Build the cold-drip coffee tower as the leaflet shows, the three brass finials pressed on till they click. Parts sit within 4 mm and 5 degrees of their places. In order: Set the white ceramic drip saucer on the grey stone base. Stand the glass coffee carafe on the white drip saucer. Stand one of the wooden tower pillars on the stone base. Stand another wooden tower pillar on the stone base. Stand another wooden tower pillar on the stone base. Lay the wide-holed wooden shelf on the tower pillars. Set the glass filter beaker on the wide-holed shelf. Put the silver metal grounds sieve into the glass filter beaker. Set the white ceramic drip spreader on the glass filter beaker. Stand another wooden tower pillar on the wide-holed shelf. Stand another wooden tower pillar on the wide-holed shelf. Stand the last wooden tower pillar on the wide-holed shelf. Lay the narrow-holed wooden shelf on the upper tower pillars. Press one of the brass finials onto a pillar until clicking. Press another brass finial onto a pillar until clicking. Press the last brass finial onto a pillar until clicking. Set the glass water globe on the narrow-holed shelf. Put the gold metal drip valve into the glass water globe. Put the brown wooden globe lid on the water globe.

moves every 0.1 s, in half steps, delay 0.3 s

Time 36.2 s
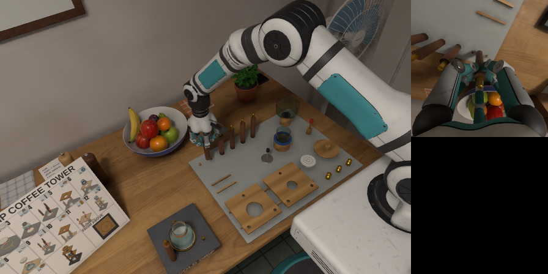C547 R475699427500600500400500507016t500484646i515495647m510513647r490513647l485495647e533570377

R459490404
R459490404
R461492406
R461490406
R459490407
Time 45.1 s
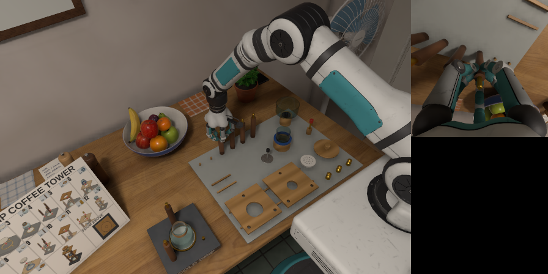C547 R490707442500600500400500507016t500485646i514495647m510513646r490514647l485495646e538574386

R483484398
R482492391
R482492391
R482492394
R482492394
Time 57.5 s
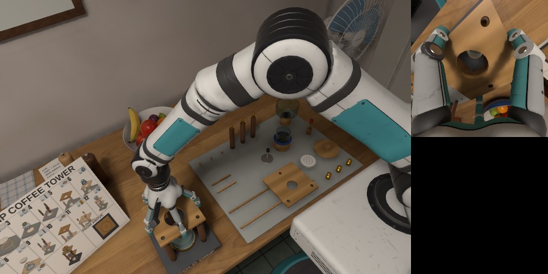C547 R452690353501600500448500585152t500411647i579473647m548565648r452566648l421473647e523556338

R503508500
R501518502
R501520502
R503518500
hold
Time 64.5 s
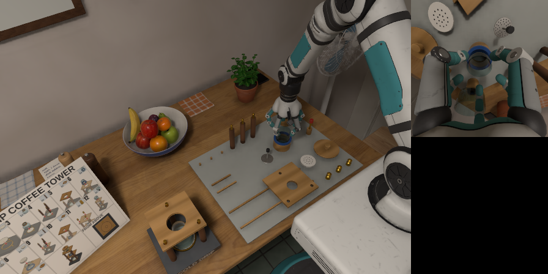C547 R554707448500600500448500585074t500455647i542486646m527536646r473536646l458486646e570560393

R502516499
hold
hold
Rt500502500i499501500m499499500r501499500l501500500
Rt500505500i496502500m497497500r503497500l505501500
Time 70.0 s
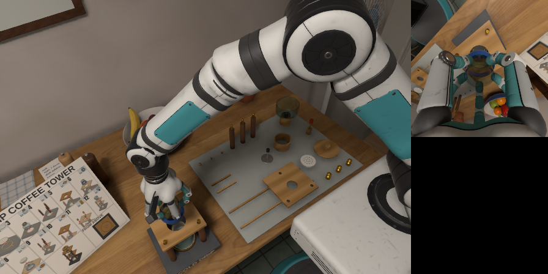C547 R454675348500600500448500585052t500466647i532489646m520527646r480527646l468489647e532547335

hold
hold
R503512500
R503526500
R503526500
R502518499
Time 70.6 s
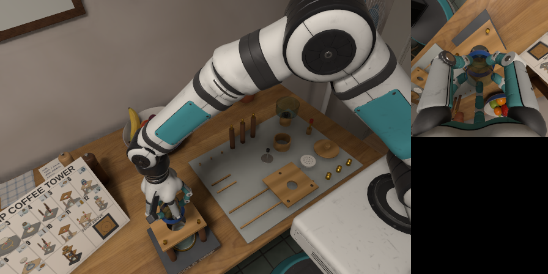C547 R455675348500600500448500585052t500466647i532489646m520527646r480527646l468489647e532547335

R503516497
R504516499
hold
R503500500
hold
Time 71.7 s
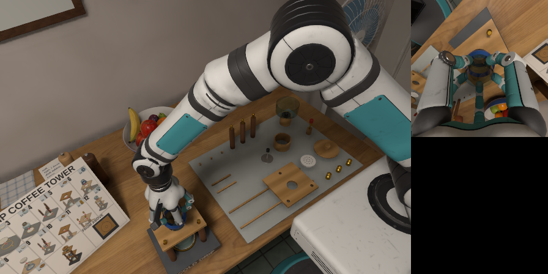C547 R455685348500600500448500585052t500466647i532489646m520527646r480527646l468489647e528551336

R503504497t500499500i501500500m500501500r499500500l499500500
Rr499501500
Rt500499500m500501500
Rt500499500i501500500l500499500
Rt500497500i503499500m502502500r499502500l498499500
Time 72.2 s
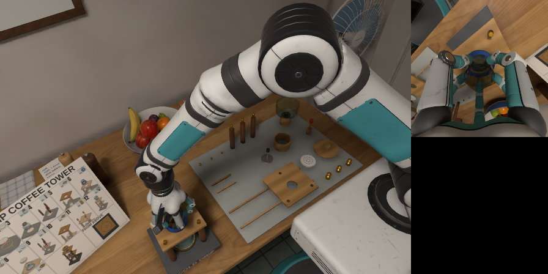C547 R455690348500600500448500585054t500464647i534489647m521528646r479528647l466489647e525554336

Rt500495500i506498500m504505500r496505500l494498500
Ri505498500r496505500
R503496500i503499500m502503500r498503500
Rl499500500
hold
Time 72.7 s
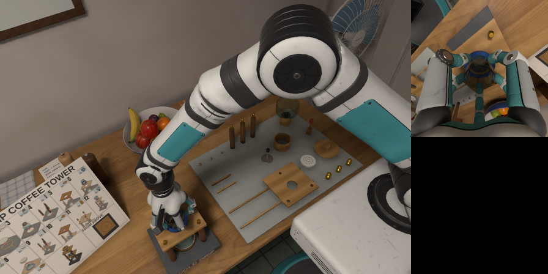C547 R455691348500600500448500585063t500460647i538488647m523532647r477532647l462488647e525554336

R503494500
R503480500
R507462502t500503500i498501500m499499500r501499500l503501500
R521448517t500506500i495502500m497496500r503496500l506502500
R539446536t500509500i492503500m495493500r505493500l509503500
R558464556t500510500i490503500m494491500r506491500l510503500
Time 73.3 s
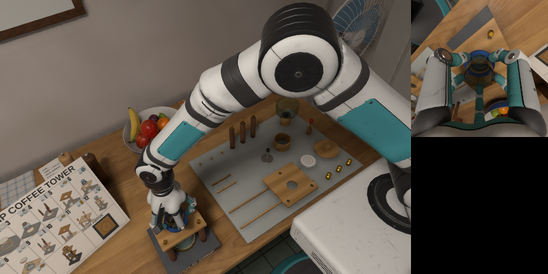C547 R455689348500600500448500585067t500459647i539487647m524534647r476534647l460487647e526553336

R571488566t500511500i489503500m493490500r507491500l511503500
R575506571t500506500i490503500m494491500r507491500l506502500
R573516572t500506500i494502500m497496500r503496500l506502500
R573524572t500501499i498501499l502501499
R575528571t500505498i494502497m497495497r503496497l507502497
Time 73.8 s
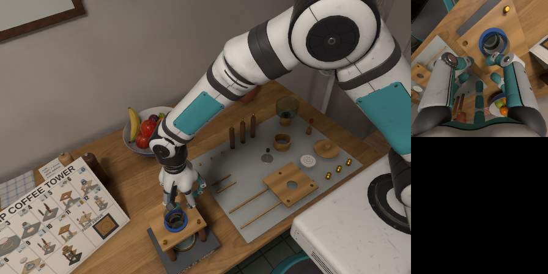C547 R466679359500600500448500585044t500471647i529491647m518525647r482525647l471491647e536545340

R573528569t500501500i498500500m499498500r501498500l502501500
R573528569t500502499i497501499m498497499r502497499l504501499
R573530569t500506498i492502497m495493497r505493497l508503497
R573530569t500500501i501500501m500501501r500500501l499500501
R572528571l497499501
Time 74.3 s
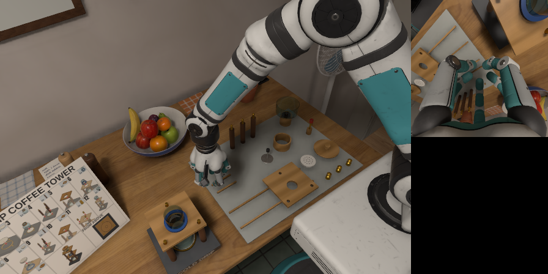C547 R485686379500600499447501585029t500478646i521493645m513518645r487519645l479493646e542544350

R572528571
R573528569t500498500
R572530568
R571528569
R573528569
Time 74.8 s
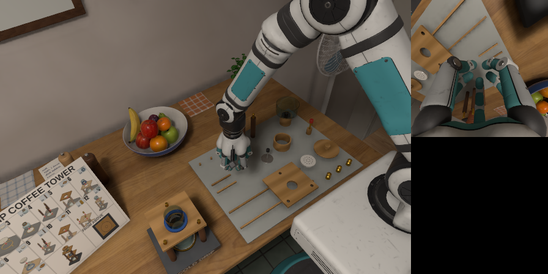C547 R506695400500600499447501585029t500478647i521493647m513518647r487518647l479493646e547547365

R572528571
R573530569
R571532566
R564536561
R545538543
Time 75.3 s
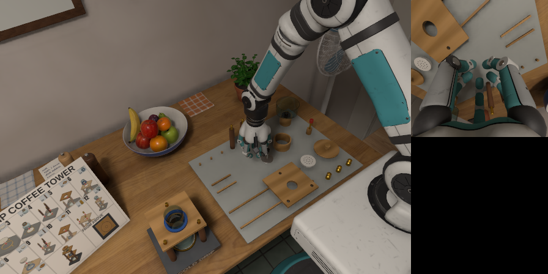C547 R523703418500600499447500585030t500477646i522493647m513519647r487518647l478493646e553552376

R526538523
R512522508
R504506502
hold
hold
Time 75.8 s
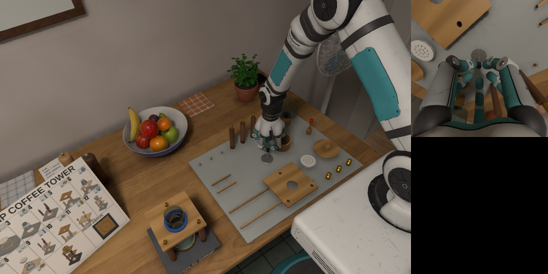C547 R537714431500600499447501585030t500477646i522493647m513519647r487518647l478493646e558561389

hold
hold
R499498498
hold
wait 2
R502510499
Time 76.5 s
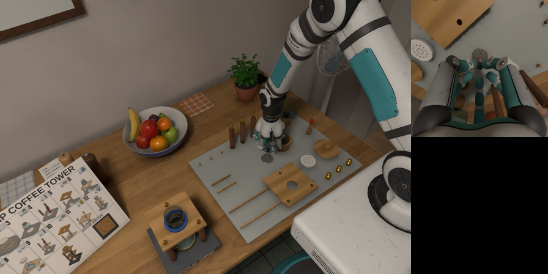C547 R537714432500600500448500585030t500477646i522493647m513519647r487518647l478493646e558561389

R502524499
R502528499
R502522499
R502510499
R503502500
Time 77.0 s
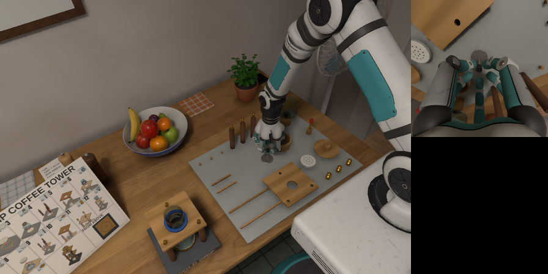C547 R537718432500600500448500585030t500477646i522493647m513519647r487518647l478493646e557563390

R503498500
Rt500503500i496501500m498497500r502497500l503501500
Rt500505500i495502500m497495500r503496500l504501500
Ri495502500r503495500l504501500
Rt500505500i494502499m497495499r503495499l504501500
Rt500505500i494502499m496495499r503495499l504501500
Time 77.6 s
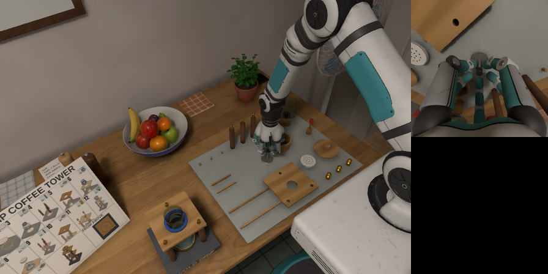C547 R537720432500600500448500585029t500477646i521493647m513518647r487518647l479493646e557566392

Rt500505500i495501500m497496500r503496500l504501500
Rt500505500i495501500m497496500r503496500l505502500
Rt500501500i497501500m497496500r501500500l505502500
Ri500500499m499499500l503501500
Rt500505497i493502496m496495496r505494496l505502496
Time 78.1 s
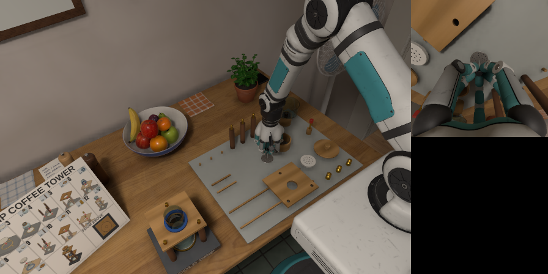C547 R537720432500600500448500585013t500485647i513496647m508511647r491511647l484495647e557566392

Rt500510495i488504493m493490493r508489493l511503493
Rt500512493i483505490m490487489r510486490l515505490
Ri485505491
Rt500511494m491488491l514504491
Rr509487491
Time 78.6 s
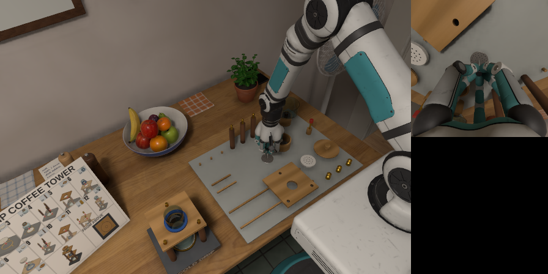C547 R537720432500600500448500585009t500487647i511496646m507510647r493510647l487496646e557566392

hold
hold
R497478493
R486458483
R466448463
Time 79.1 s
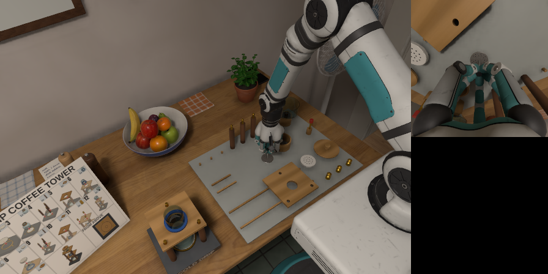C547 R537720432500600500448500585008t500487646i511496646m507509646r493510646l487496646e557566392

R448448444
R436448433
R433450428
R431452427
R430452428
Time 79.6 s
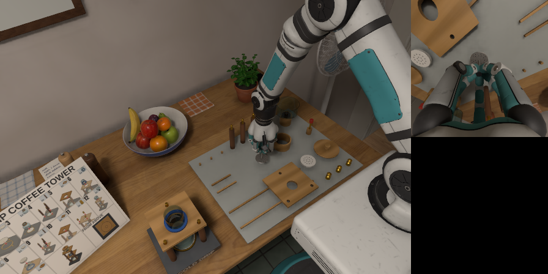C547 R528709423500600500448500585008t500487646i511496646m507509646r493510646l487496646e554557383

R431452430
R433452428
R432452429
R433452428
R430452428
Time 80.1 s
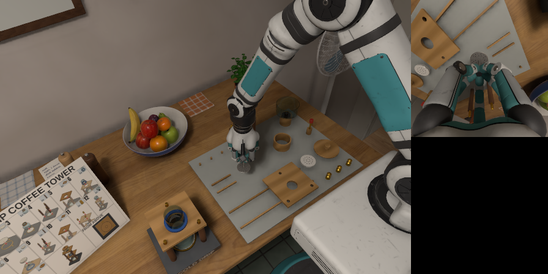C547 R509696403501600501448500585008t500487646i511496646m507509646r493510646l487496646e548548367

R430452428
R431452430
R432452429
R433452428
R431452430
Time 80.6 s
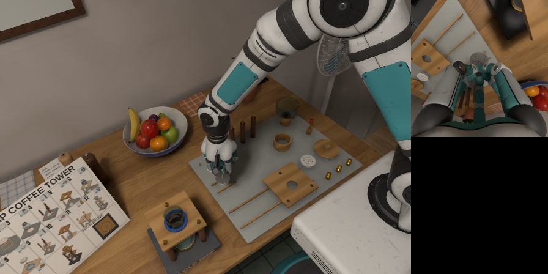C547 R489683384501600500448500585008t500487646i511496646m507509646r493510646l487496646e545542352

R430454428
R430458425m492487491r508486491
R430472425
R431486427
R443496438
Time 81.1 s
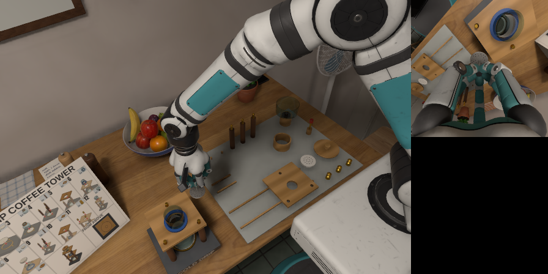C547 R470671364500600500448500585008t500487646i511496646m507509646r493510646l487496646e543540341

R459498456
R481498479
R498498494
hold
hold
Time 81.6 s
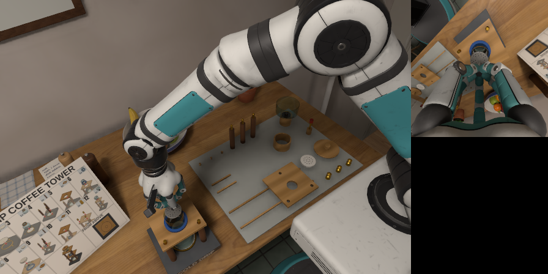C547 R454669348501600500448500585008t500487646i511496646m507509646r493510646l487496646e535544334

hold
hold
R501514502
R501532502
R503540500
R503540500
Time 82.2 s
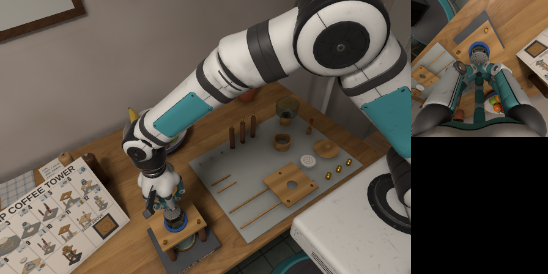C547 R454669348500600500448500585008t500487646i511496646m507509646r493510646l487496646e535545334

R502538499
R503538498
R504536499
R504534499t500508496i489504494m494490494r506490494l511503494
R503520500t500503499i496501498m498497498r502496498l504501498
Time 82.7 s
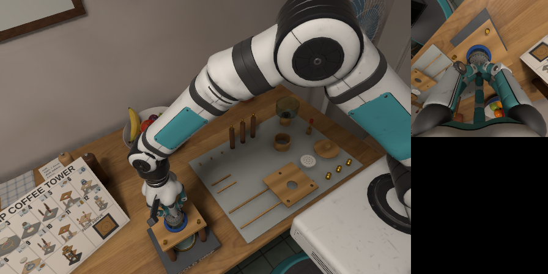C547 R454680348500600500448500585008t500487646i511496646m507509646r493510646l487496646e530549335

Rt500499500i501500500m500501500r500501500l499500500
hold
Rt500499499m500501499r500500499
Ri501500499m501501499r499500499l500500499
Rt500497499i503499499m502502499r498502499l498499499
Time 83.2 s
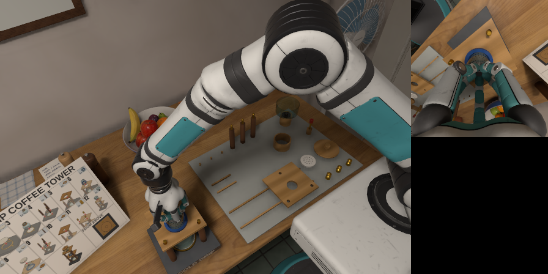C547 R454687348500600500448500585011t500486647i513496647m507510647r492511647l486495647e526552336

Rm502502500l497499500
Rt500498500i502499500
Rt500500501m502502501r499501501l500500501
Rl501500500
hold
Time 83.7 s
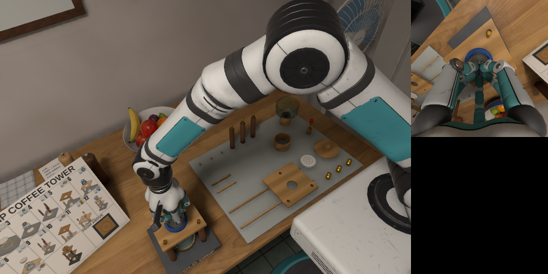C547 R454686348500600500448500585016t500482646i515495646m509512645r490513646l483495646e526552336

hold
R503480500t500499500i502499501m502503502r499502501l499500500
R511462504t500495500i506498501m506507502r496506501l495499501
R535458518t500492499i509497500m506508500r495508500l492497500
R560466534t500489499i511496500m506509499r494509499l489496500
R579484547500498500500t500489500i512496501m506509500r493509500l488496500
R588504552500496500500t500489500i512496500m506509500r493510500l488496500
